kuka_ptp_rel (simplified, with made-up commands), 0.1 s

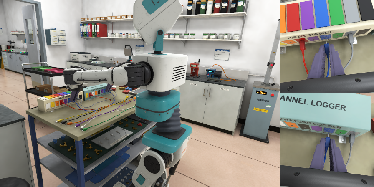R joints 91 36 -103 77 70 -57 50, 681 -229 53, 51 0 -86, 0 -100 0, 12. L joints 84 23 -90 72 -119 67 -124, 682 128 53, 51 0 -86, 0 -100 1, 12. Torso joints 369. Base. Camera -395 849 471, 53 -80 -28, -82 -56 4

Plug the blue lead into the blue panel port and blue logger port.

R: PTP_REL {A1 -0.07, A2 0.06, A3 -0.03, A4 0.01, A5 -0.05, A6 0.09, A7 0.00}
R: GRIP(0.0)
L: PTP_REL {A1 -0.03, A2 0.06, A3 -0.02, A4 0.08, A5 -0.04, A6 -0.02, A7 0.05}
L: GRIP(0.0)
